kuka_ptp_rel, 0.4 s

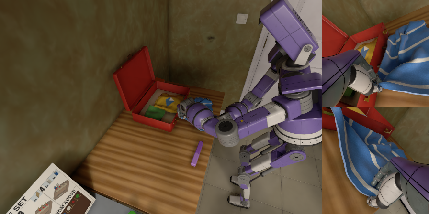R joints 36 -7 -61 86 -26 -115 107, 364 37 16, 3 -3 -100, 56 -83 4, 26, tips 15 25 125, 21 66 125, 4 65 125, -12 66 121. L joints 83 38 -80 83 81 -45 -19, 543 82 111, 0 0 -100, -52 85 0, 1, tips 15 -37 126, 21 -52 126, 4 -53 125, -13 -47 122. Torso joints 484. Base. Camera 344 953 1009, 28 -68 -67, -94 -35 -3

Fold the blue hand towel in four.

R: PTP_REL {A1 0.24, A2 0.34, A3 0.23, A4 0.31, A5 0.23, A6 -0.01, A7 -0.29}
R: GRIP(11.6)
R: SET_thumb({thumb_x 0.0, thumb_y 4.2, thumb_z -1.0})
R: SET_index({index_x -0.1, index_y -3.8, index_z 0.0})
R: SET_middle({middle_x 0.0, middle_y -4.1, middle_z 0.0})
R: SET_ring({ring_x 0.0, ring_y -4.9, ring_z 0.0})
L: GRIP(0.0)
